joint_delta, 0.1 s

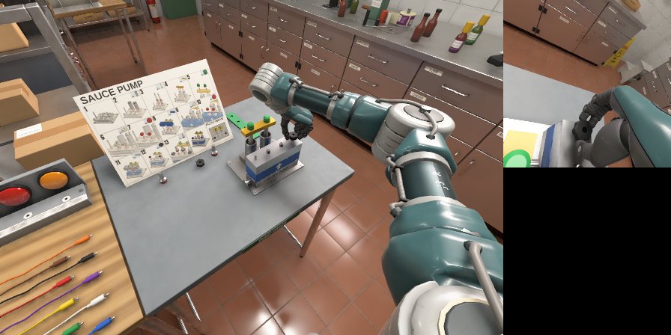R joints 77 48 -81 77 52 -109 123, 590 -374 988, 0 2 -100, -16 -99 -2, 25, tips 13 28 124, 24 68 125, 6 66 125, -10 40 59, -21 40 54. Torso joints 753. Base. Head -23 49. Camera 127 -34 1471, 61 -26 -75, -39 -92 0

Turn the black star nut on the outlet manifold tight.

R505570471605465617345502t500498500i500502500m500502500r500500501l501500500 B500500500 E500500
